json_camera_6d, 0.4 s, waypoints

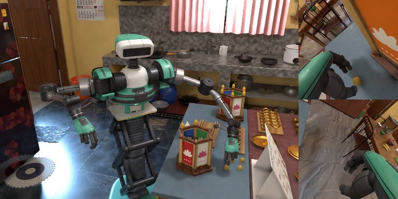R -282 212 1270, 1 91 40, 67 29 -68, 34, tips 15 22 124, 24 71 125, 6 72 125, -10 40 66, -21 39 60. L 459 359 1568, 1 91 41, 31 -39 87, 40, tips 15 -19 124, 23 -74 126, 6 -74 126, -10 -40 66, -21 -39 59. Base. Camera 1031, -2 -92 -40
{"right": {"position": [-0.282, 0.212, 1.270], "rotation": [0.742, -0.280, 0.609, 0.670, 0.292, -0.683], "gripper": 0.034, "thumb": [0.015, 0.022, 0.124], "index": [0.024, 0.071, 0.125], "middle": [0.006, 0.072, 0.125], "ring": [-0.010, 0.040, 0.066], "little": [-0.021, 0.039, 0.060]}, "left": {"position": [0.459, 0.359, 1.568], "rotation": [-0.949, -0.117, 0.291, 0.314, -0.389, 0.866], "gripper": 0.040, "thumb": [0.015, -0.019, 0.124], "index": [0.023, -0.074, 0.126], "middle": [0.006, -0.074, 0.126], "ring": [-0.010, -0.040, 0.066], "little": [-0.021, -0.039, 0.059]}, "base": [0.000, 0.000, 0.000]}

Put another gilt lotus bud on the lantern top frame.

{"right": {"position": [-0.282, 0.212, 1.270], "rotation": [0.742, -0.280, 0.609, 0.670, 0.292, -0.683], "gripper": 0.035, "thumb": [0.015, 0.022, 0.124], "index": [0.024, 0.071, 0.125], "middle": [0.006, 0.072, 0.125], "ring": [-0.010, 0.040, 0.066], "little": [-0.021, 0.039, 0.059]}, "left": {"position": [0.461, 0.397, 1.585], "rotation": [-0.949, -0.121, 0.290, 0.314, -0.379, 0.871], "gripper": 0.040, "thumb": [0.015, -0.019, 0.124], "index": [0.023, -0.074, 0.126], "middle": [0.006, -0.074, 0.126], "ring": [-0.010, -0.040, 0.065], "little": [-0.021, -0.039, 0.060]}, "base": [0.000, 0.000, -0.001]}
